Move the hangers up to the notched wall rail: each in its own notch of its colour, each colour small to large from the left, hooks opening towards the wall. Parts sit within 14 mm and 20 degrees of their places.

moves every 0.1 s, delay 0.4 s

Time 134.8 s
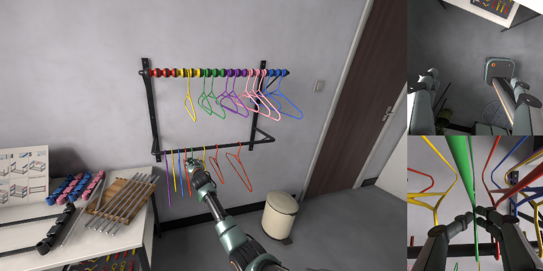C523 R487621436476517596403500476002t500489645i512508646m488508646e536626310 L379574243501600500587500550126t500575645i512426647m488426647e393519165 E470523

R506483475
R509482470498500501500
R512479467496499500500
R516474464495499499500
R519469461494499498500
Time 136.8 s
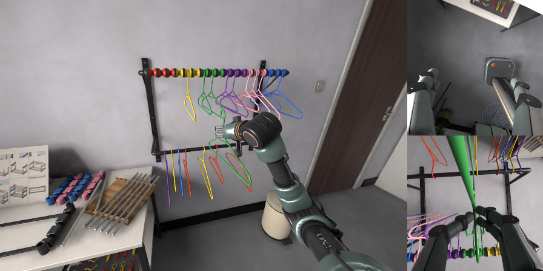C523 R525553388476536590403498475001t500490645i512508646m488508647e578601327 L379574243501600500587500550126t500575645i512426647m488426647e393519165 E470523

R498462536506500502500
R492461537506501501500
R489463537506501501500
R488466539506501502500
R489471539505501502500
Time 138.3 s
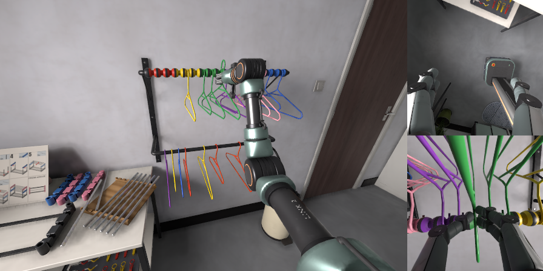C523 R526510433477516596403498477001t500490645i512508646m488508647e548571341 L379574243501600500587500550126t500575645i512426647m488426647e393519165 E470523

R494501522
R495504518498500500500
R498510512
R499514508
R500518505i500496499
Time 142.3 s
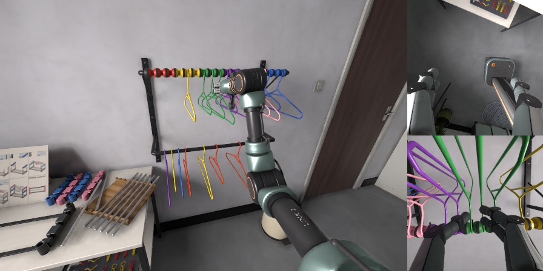C523 R523520419478520596403497478016t500483646i512516647m488517647e551581340 L379574243501600500587500550126t500575645i512426647m488426647e393519165 E470523

R486543483
R491547492500500500500
R497551501
R502550509501500500500
R507549515
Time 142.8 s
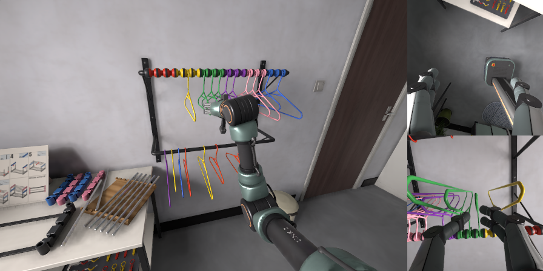C523 R513537401479519596402497479016t500483646i512516647m488517647e547600333 L379574243501600500587500550126t500575645i512426647m488426647e393519165 E470523

R509546518500499500500
R509545519500499499500
R510546521501499499500
R511546522
R512544523500499500500
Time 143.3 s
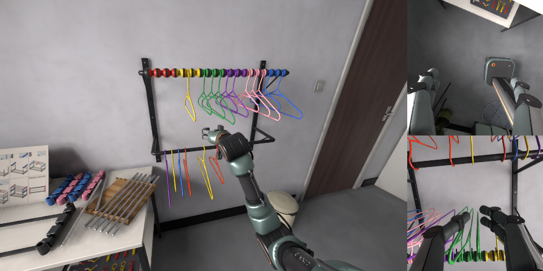C523 R513565404479518596402498479016t500483646i512516647m488517647e558618320 L379574243501600500587500550126t500575645i512426647m488426647e393519165 E470523

R512543523500499500500
R511543523
R511544525501499500500
R510541526
R509539527500499499500
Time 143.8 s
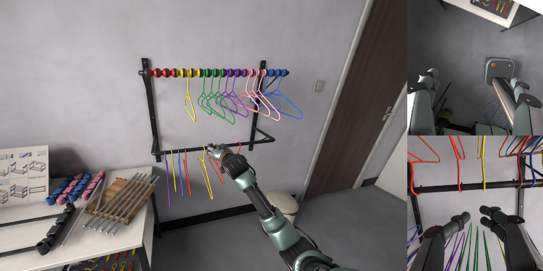C523 R518590417478518596403499477016t500483646i512516647m488517647e573624311 L379574243501600500587500550126t500575645i512426647m488426647e393519165 E470523

R506535528500499499500
R503527527
R500517523500499500500
R499508513
hold
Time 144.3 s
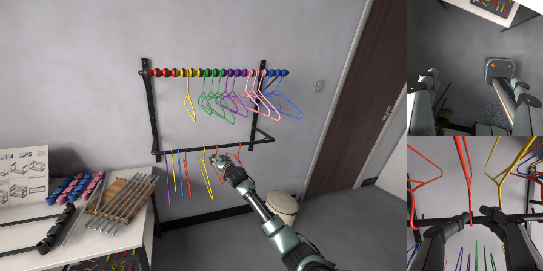C523 R524613432476517596403500476016t500483646i512516647m488517647e574625308 L379574243501600500587500550126t500575645i512426647m488426647e393519165 E470523

hold
R501498499
R501499501t500504500i500495500m500495500
R499500508501501500500t500505500i500494500
R498501513t500505500i500494500m500495500
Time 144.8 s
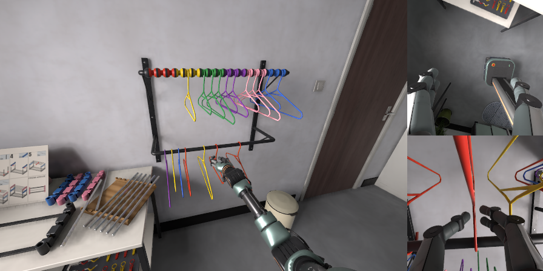C523 R524620440475517595403500475016t500483646i512516647m488517647e568624311 L379574243501600500587500550126t500575645i512426647m488426647e393519165 E470523

R499501510t500505500i500494500m500494500
Rt500505500i500494500m500494500
Rt500505500i500494500m500494500
Rt500502499i500498499m500498499
Rt500505497i500496497m500496497
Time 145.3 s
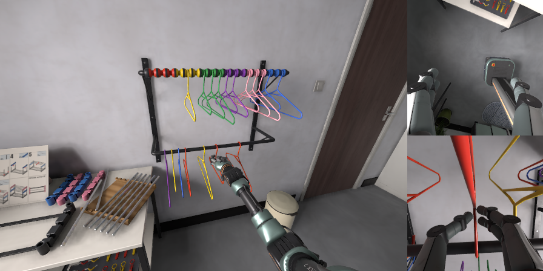C523 R523621443476516596403500476007t500487646i512511647m488512647e565623314 L379574243501600500587500550126t500575645i512426647m488426647e393519165 E470523

R500499500t500507496i500495497m500495497
R500498499
R501491497
R502484494
R502479491500501500500i500494498
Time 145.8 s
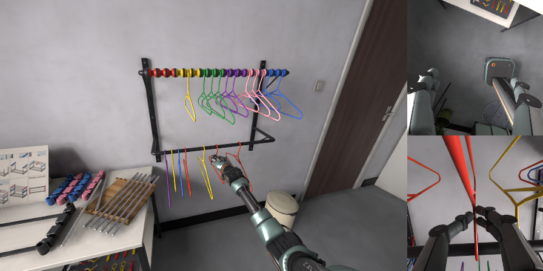C523 R523621444476516596403500476001t500490646i512508647m488509647e564623314 L379574243501600500587500550126t500575645i512426647m488426647e393519165 E470523

R503478487
R505480481499501501500
R506482474
R505483468498501499500
R502481465496501498500
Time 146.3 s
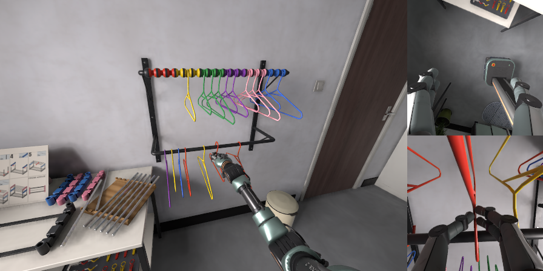C523 R524614441477517596403500476001t500490645i512507647m488509647e566623314 L379574243501600500587500550126t500575645i512426647m488426647e393519165 E470523

R496476459494502498500
R490473455492502497500
R483472456492501497500
R477472458493501497500
R470472463494500497500
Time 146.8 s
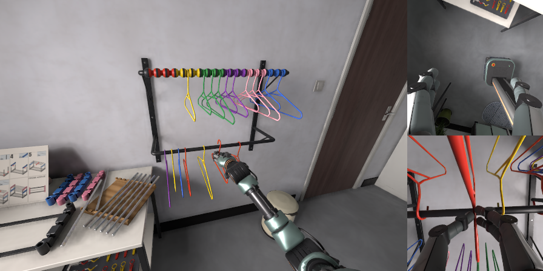C523 R525604425479522595402500478001t500490645i512507647m488508647e577623309 L379574243501600500587500550126t500575645i512426647m488426647e393519165 E470523

R464472469495500498500
R458471476496499499500
R456470482497499499500
R457468487499499499500
R459465491500499499500
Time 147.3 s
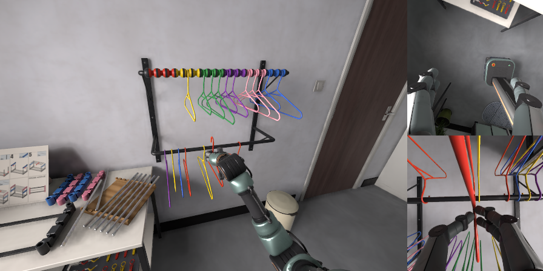C523 R513590403482535592402503480001t500490645i512507647m488508647e566626310 L379574243500600500587500550126t500575645i512426647m488426647e393519165 E470523

R463462496501499500500
R465458500501498501500
R469457504502499501500
R472455507503499502500
R473452508504499502500
